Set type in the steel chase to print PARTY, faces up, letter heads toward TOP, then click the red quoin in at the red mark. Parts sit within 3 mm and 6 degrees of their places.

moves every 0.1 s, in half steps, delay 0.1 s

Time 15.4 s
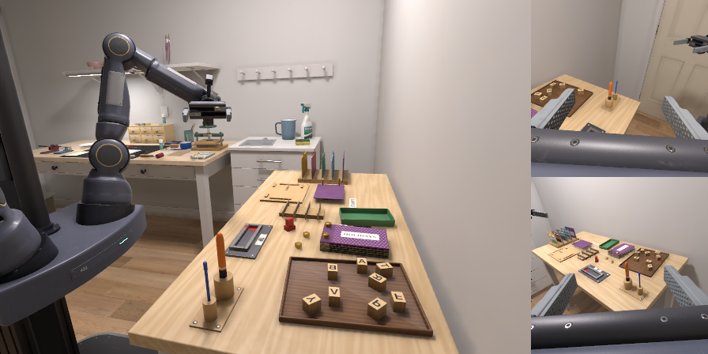C516 R412518346587517547547502412110e338462376 L463515466515516402401496485110e389464510

hold
B501503499
B504509498
L501500502 B508519496
B511528493
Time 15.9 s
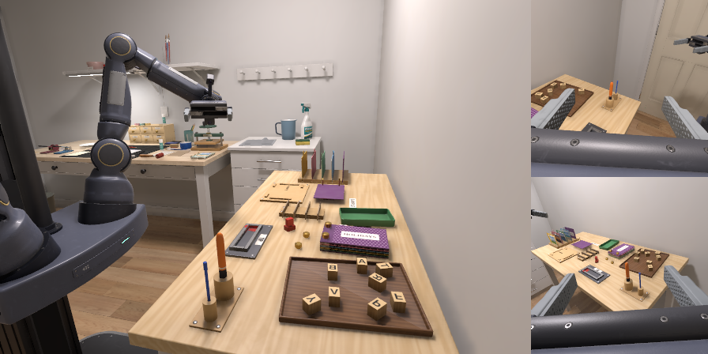C516 R413518347587517546547502412110e339462378 L464515467514516402401497485110e391464511

R502498506 B515536491
B518544489
B520550487
B522554486
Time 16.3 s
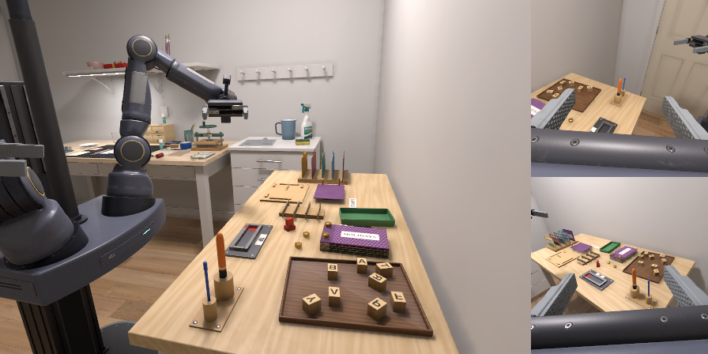C516 R421518361588517544544502410110e347462392 L476515479511516402401496488110e402464524

B524558486
B526561485
B526562485
B525562485
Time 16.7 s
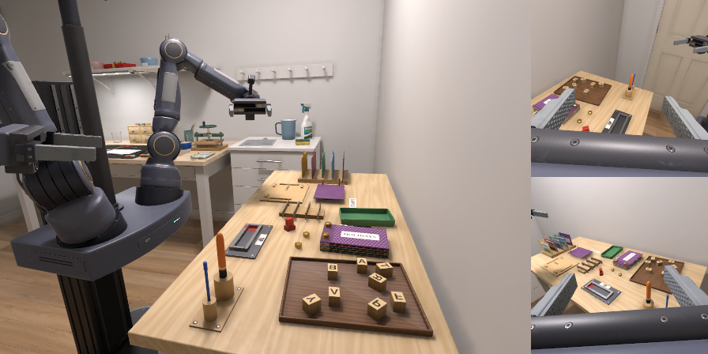C516 R435518381590517540540502408110e361462414 L495515497507516402400496492110e422464544

B524558485
B523556485
B521551487
B518545489
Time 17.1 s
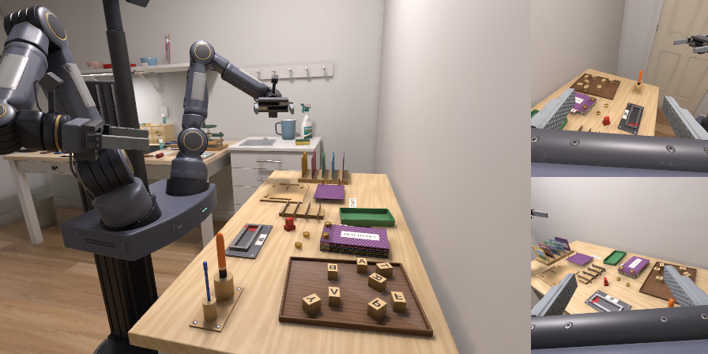C516 R448518400592517535536502407110e377462437 L514515513502516401400496497110e444464563

B515537491
B511528493
B508520495
B505511497
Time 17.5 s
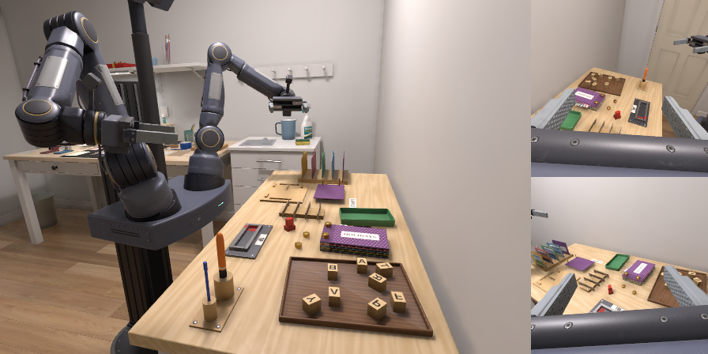C516 R457518411593517533533502406110e387462451 L525515522500516401400496500110e458464576

hold
hold
hold
hold
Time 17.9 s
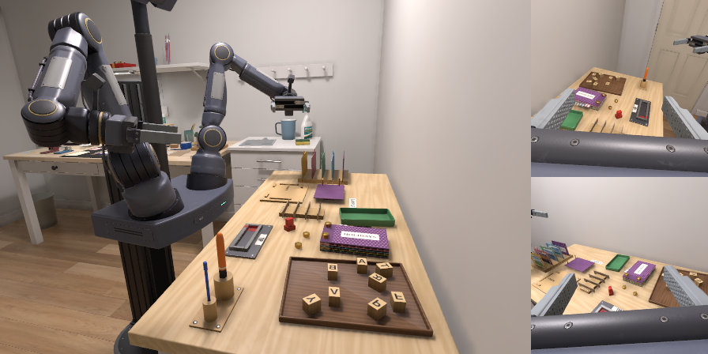C516 R458518411593517533533502406110e389462453 L526515522499516401400496500110e461464577

hold
R500500500
R504502494498502501500
R512504482496504502500
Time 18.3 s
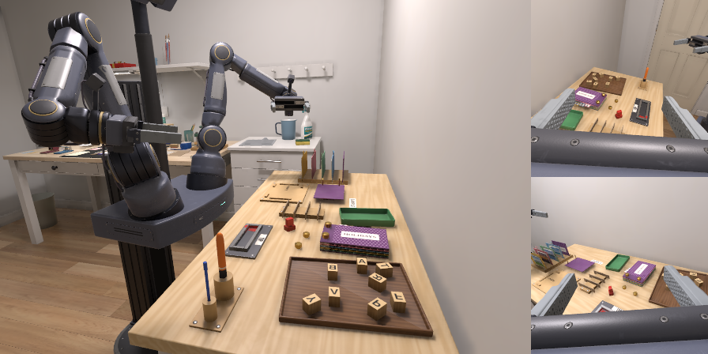C516 R458518412593517533533502406110e389462453 L527515523500516401400496500110e461464577

R520508472493506503500
R528512459492510506500
R539514448490512507500
R548518440487514506500
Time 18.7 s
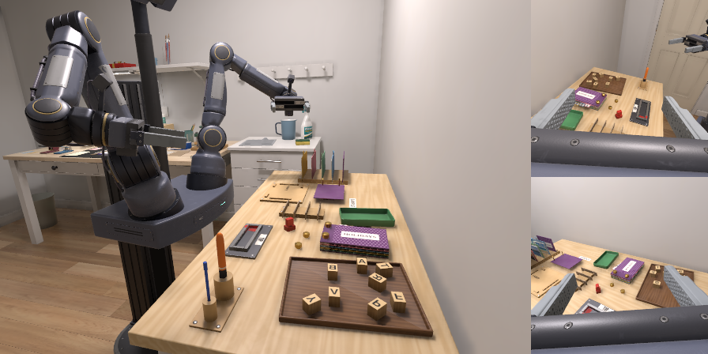C516 R464521404594522526527498404110e390462450 L527515523500516401400496500110e461464577

R555518430483518507500
R562518423483520507500
R570518420483522507500
R576520415483524507500
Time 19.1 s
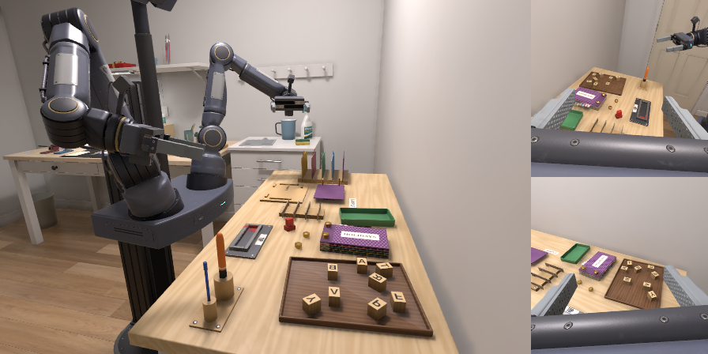C516 R477525388595529511515487402110e394462441 L527515523500516401400496500110e461464577

R581520415485526506500
R585520415486528508500
R585520420489530509500
R584522427492530508500e532520443
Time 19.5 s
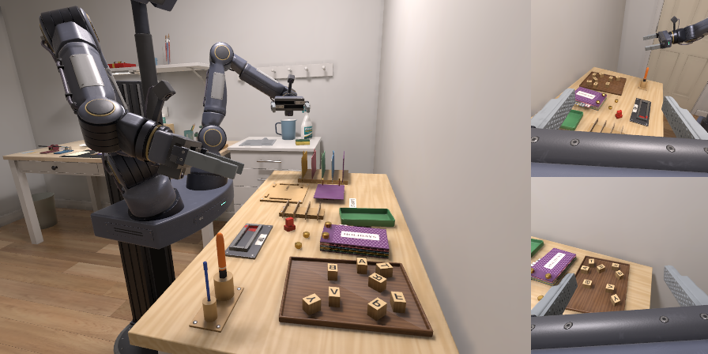C516 R495530370593535490498477403110e401464429 L527515522500516401400496500110e461464577

R583524436497532508500e532526438
R575528441500532509500e534528442
R571532458503530512500e538530447
R563538470508530514500e539532448
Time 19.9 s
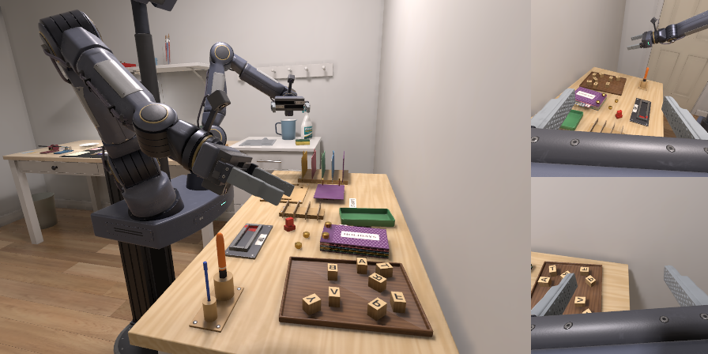C516 R513536356586541469478475406110e409470416 L527515522500516401400496500110e461464577

R558542483513528516500e540534452
R548548495519526518500e541536454
R540548507519522518500e539538459
R532548519521518519500e536538463
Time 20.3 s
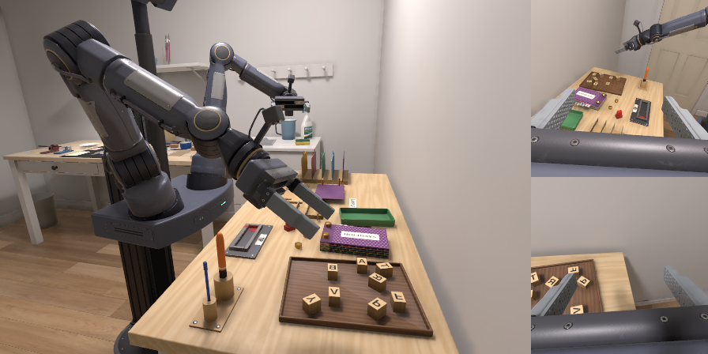C516 R526547353572556458462482409110e418477404 L527515522500516401400496500110e461464577

R525548528524516520500e534538468
R517548534524514520500e533536470
R512544538522510521500e530534474
R507538541521506519500e527532477
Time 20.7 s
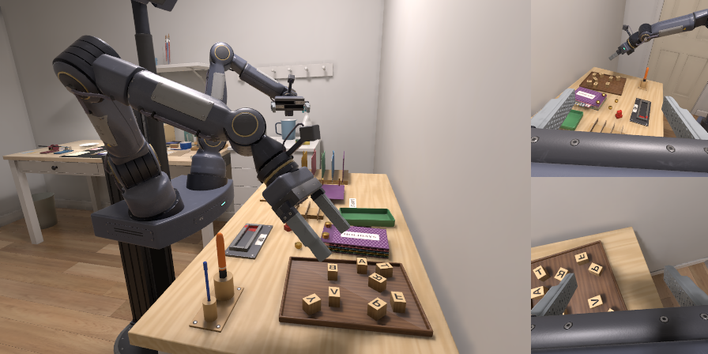C516 R531558359557573462453491412110e425485397 L527515522500516401400496500110e460464577

R505532541521504517500e523528483
R503524536517504514500e520524487
R500518530514502511500e515520489
R498512525510500509500e511514491
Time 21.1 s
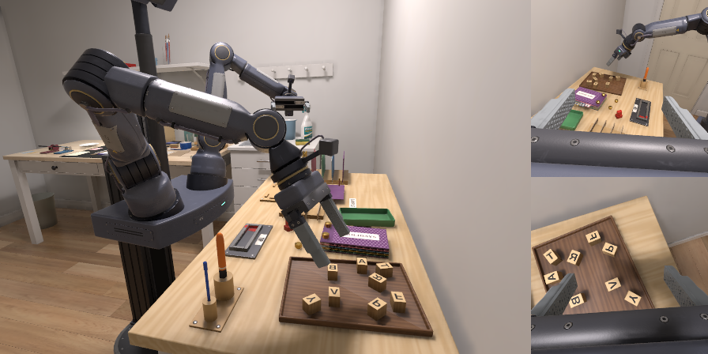C516 R533564368547584472451498413110e430492393 L527515523500516401400496500110e460464577

R497506514507500506500
R499502507
hold
hold
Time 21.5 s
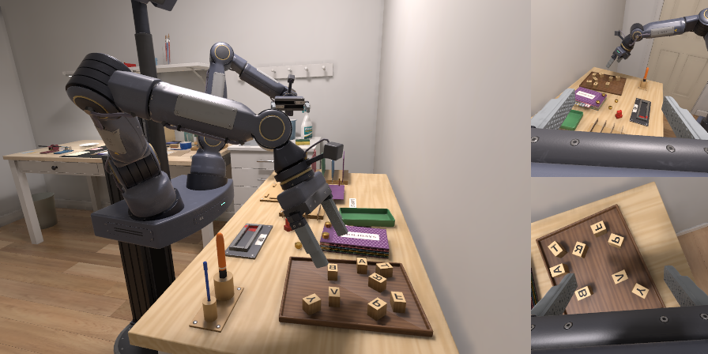C516 R533566370543587476451500413110e432493392 L527515522500516401400496500110e461464577

hold
hold
hold
R496496500
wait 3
R507504497500504500487
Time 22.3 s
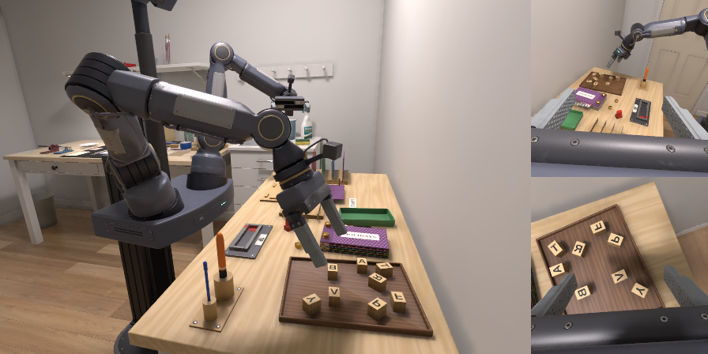C516 R532566370544587476451500413110e432493392 L527515523500516401400496500110e461464577

R517510493500510500460
R526516489499516498460
R532518484499522498460
R540524481499528498500
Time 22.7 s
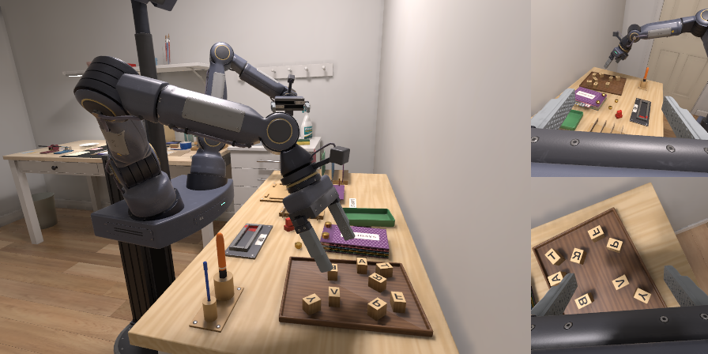C516 R536568369542586473445500416110e436495392 L527515522500516401400496500110e461464577

R543528479499532498460
R541530480497532499460
R538530481497530499462
R530528485499524498500
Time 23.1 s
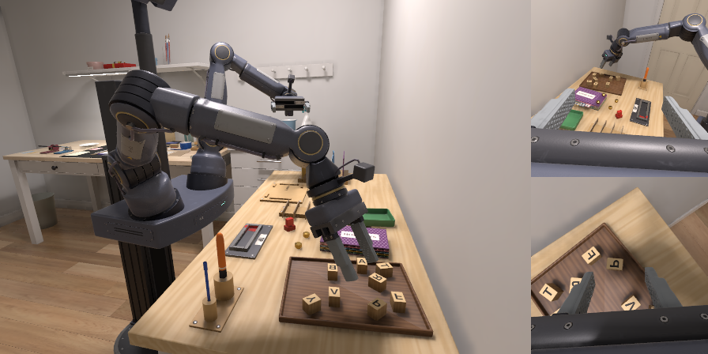C516 R545574364535586463428500431056e450502395 L527515522500516401400496500110e460464577

R519526489499518498500
R510524493498510501500
R504518498498504501500
R498510501
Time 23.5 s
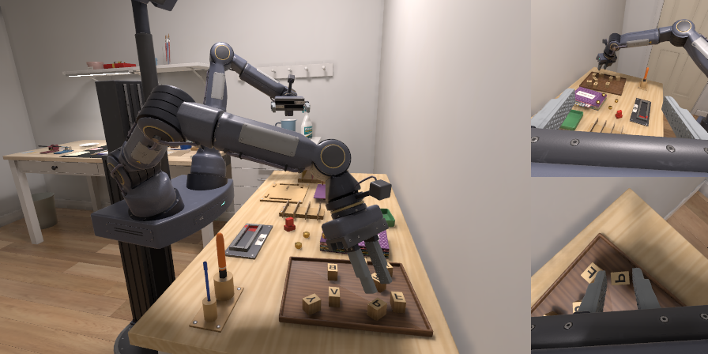C516 R550581361530586458419500442032e458508397 L527515523500516401400496500110e460464577

hold
hold
hold
R499508498
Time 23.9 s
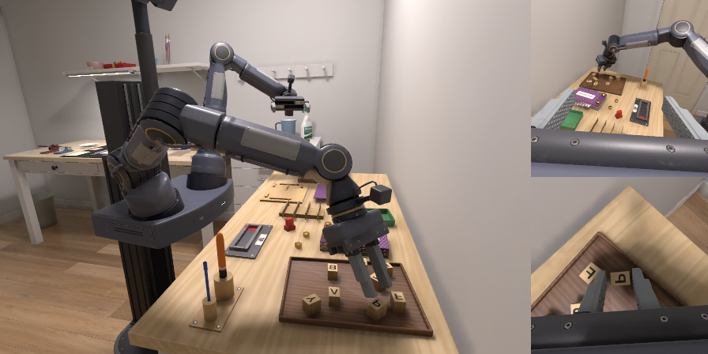C516 R550582361529586458418500442032e459509397 L527515523500516401400496500110e460464577

R499518498
R499526498
R498530501
R498524501
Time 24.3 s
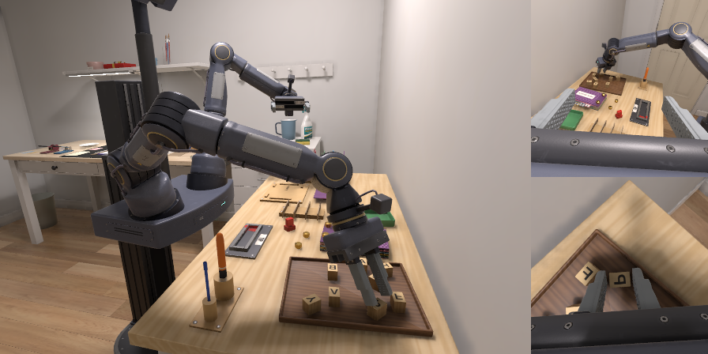C516 R551587361529586458418499442032e460510396 L527515523500516401400496500110e460464577

R498514501
R498506501
hold
hold
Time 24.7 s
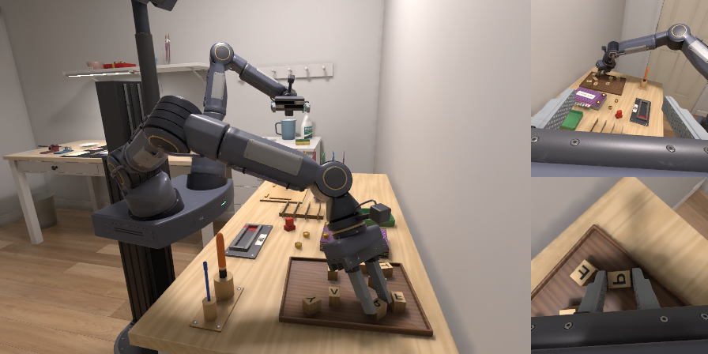C516 R551590361529586458418500442032e460512396 L527515523500516401400496500110e460464577

R498498501502500499492
hold
hold
hold
hold
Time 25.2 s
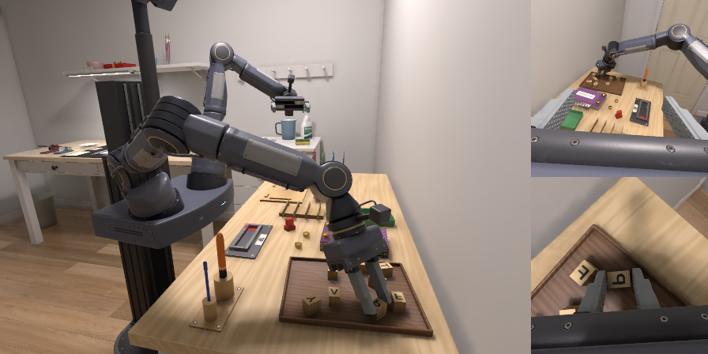C516 R551590361530586458418500442031e460512396 L527515523500516401400496500110e460464577

hold
hold
R498498501498500501496
hold
hold
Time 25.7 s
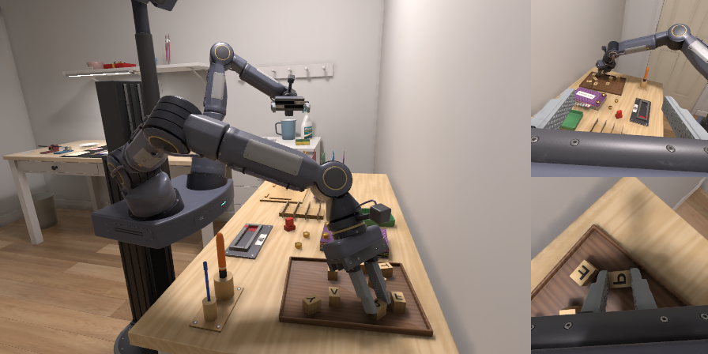C516 R551590361529586458418500442027e460512396 L527515523500516401400496500110e460464577

R498482501
R497462503
R485446515502490499500
R471442528502476499500
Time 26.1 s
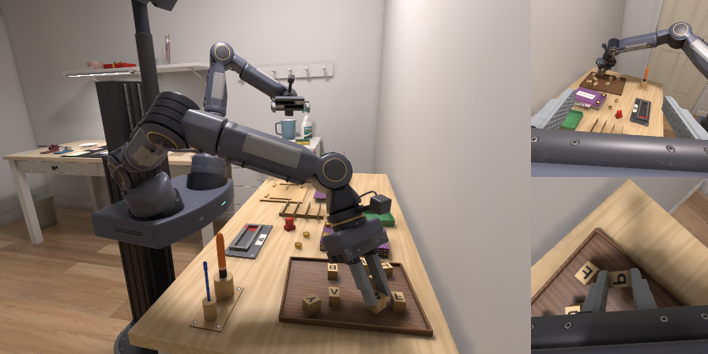C516 R550585362530586458419500441027e460510396 L527515523500516401400496500110e460464577

R456456543500458500500
R445476554500446500500
R439488559500438500500
R438494562502436499500
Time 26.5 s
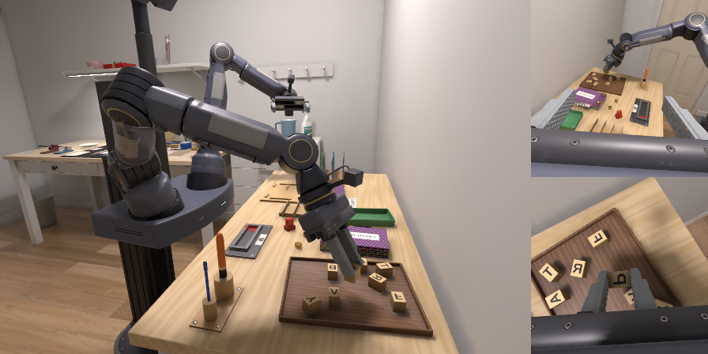C516 R540577372542586470443500418027e445499393 L527515523499516401400496500110e461464577

R439498561502438499500
R438500562501436502500
R439500561501436502500
R438500564502436499500
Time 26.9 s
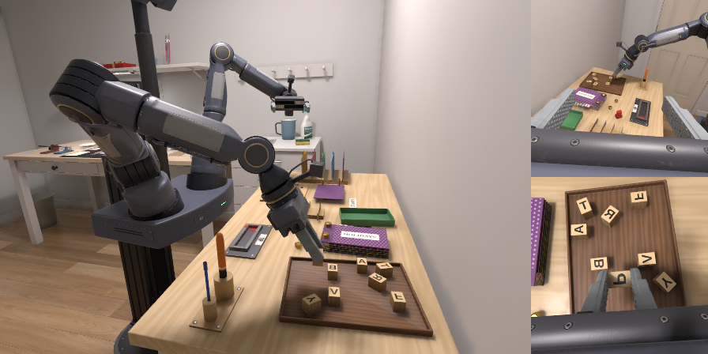C516 R527577385551586493487499401027e427496389 L527515523499516401400496500110e461464577

R439500561502438499500
R439500561502436499500
R438500562501436502500
R438500562501436502500
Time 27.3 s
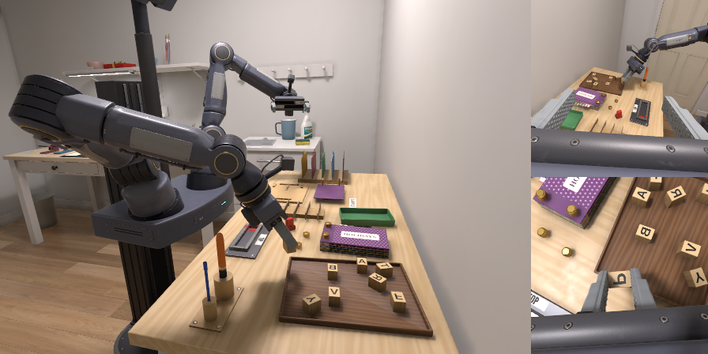C516 R514577398549586517534499406027e412502383 L527515522499516401400496500110e461464577

R441498560502436499500
R440500563502436499500
R439500561501438502500
R439502561501438502500
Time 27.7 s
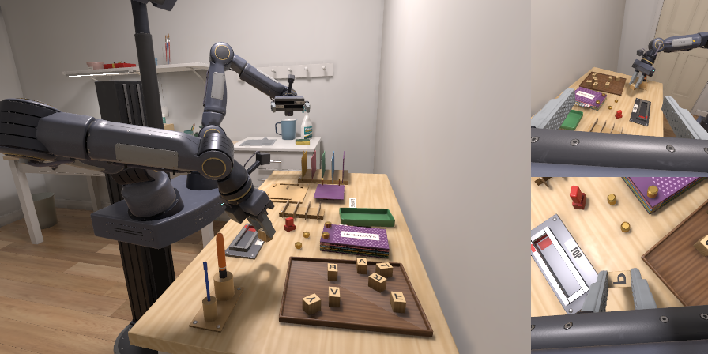C516 R501577412535586537574499432027e404510380 L527515522499516401400496500110e461464577

R444506557501442502500
R452510549501452502500
R459516542502464499500
R468522531500478500500
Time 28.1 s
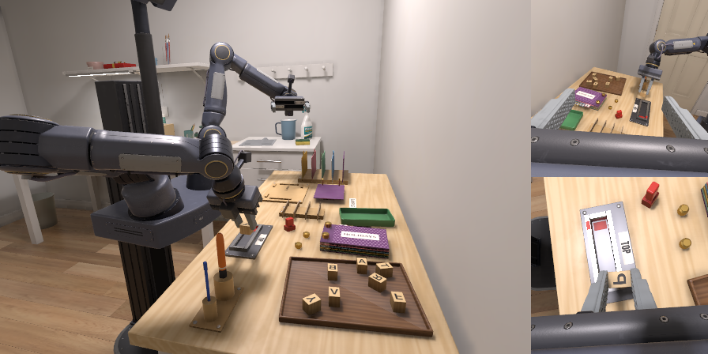C516 R489578423517586548594500467027e404516377 L527515522499516401400496500110e461464577

R480524520500488500500
R494518507
R498512501
R498510501
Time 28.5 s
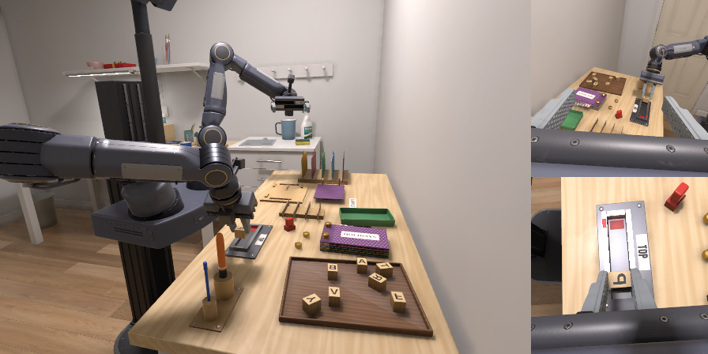C516 R486583427513586550597500474027e404519376 L527515522500516401400496500110e461464577

R498506501
R500502500
R500500500
hold
hold
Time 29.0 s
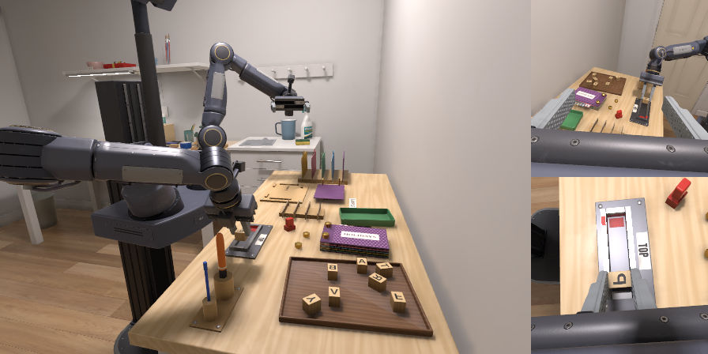C516 R486585427513586550597500474027e404520376 L527515522500516401400496500110e461464577

R498500501
R497504499
R497508497
R498508496
R499506498
